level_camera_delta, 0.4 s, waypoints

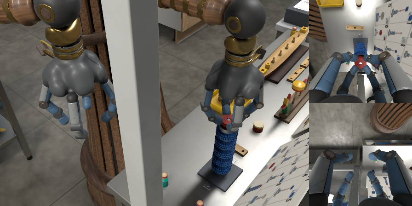R -182 536 562, 0 100 1, 100 0 5, 75, tips 0 -47 179, 48 0 179, 0 47 179, -48 0 179. L 172 600 611, 0 100 0, 100 0 3, 30, tips 0 25 177, 25 0 177, -1 -24 177, -24 0 177. Base. Camera 832, -2 66 75, 100 3 0

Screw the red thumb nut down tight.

R500500501499500500501t500500499i500501500m500501500r499500499 L500498501500570500486t500473483i461502472m501540471r540500471 B500500500
